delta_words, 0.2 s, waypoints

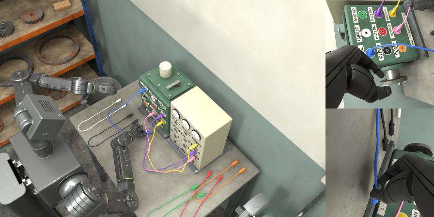R -117 1447 884, 78 60 19, -24 0 97, 0, tips 13 32 105, 14 47 106, 6 36 56, -8 33 51, -18 33 46. L -270 1242 1017, 19 69 70, -96 0 27, 9, tips 12 -23 105, 13 -54 105, 6 -36 62, -9 -34 55, -18 -33 50. Base. Camera 1464, -1 81 59, 100 1 0

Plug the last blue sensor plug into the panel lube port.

R left 37 up 5 near 12t501511496i502490496m500500499r500500498l500500498 L right 0 close 1t500500500i500500500r500500500l500500500 B500500500
